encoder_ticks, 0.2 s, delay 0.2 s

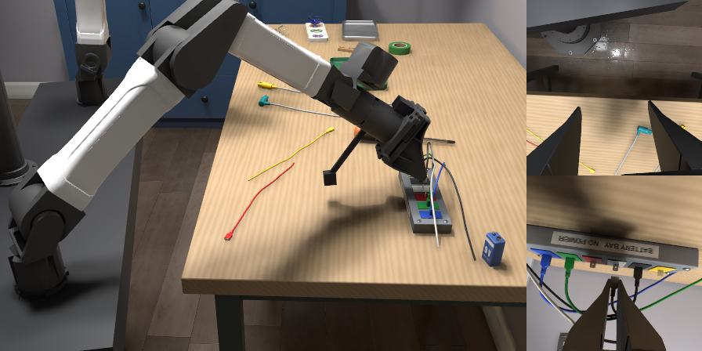R joints 25 53 73 4 121 20, 650 -109 850, 82 -19 -54, 19 98 -5, 9. L joints 4 5 97 84 90 1, 285 285 992, -11 2 -99, 5 100 1, 75. Camera 283 -933 1369, 10 85 -51, 99 -13 -2
2331,2649,2876,2088,3425,2271,9,2092,2105,3152,3005,3077,2059,75

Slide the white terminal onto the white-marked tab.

2330,2650,2883,2087,3425,2276,0,2092,2105,3152,3005,3077,2059,75
